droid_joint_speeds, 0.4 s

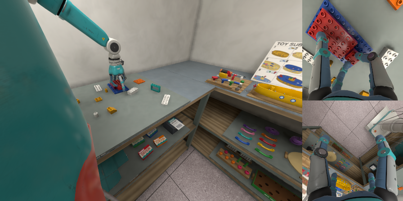R joints 77 75 -54 98 -81 104 133, 456 -360 351, 0 0 -100, 1 100 0, 126, tips 0 -73 123, 72 0 123, 0 72 123, -72 0 123. L joints 40 93 -80 85 -83 48 -2, 330 641 54, 2 7 -100, 100 -5 1, 19, tips 0 16 123, 80 0 120, 0 -16 122, -76 0 122. Torso joints 514. Base. Head 52 34. Camera 131 69 326, 51 65 -57, 78 -62 0

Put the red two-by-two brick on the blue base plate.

[0.00, 0.00, 0.00, 0.00, 0.00, 0.00, 0.00, 0.00, 0.000, 0.000, 0.000, 0.000, 0.000, 0.000, 0.000, 0.000, 0.000, 0.000, 0.000, 0.000, -0.01, -0.01, 0.00, -0.02, -0.02, -0.02, 0.00, 0.97, 0.000, 0.000, 0.000, 0.000, 0.000, 0.000, 0.000, 0.000, 0.000, 0.000, 0.000, 0.000, 0.000, 0.000, 0.000, 0.000, 0.00, 0.00]
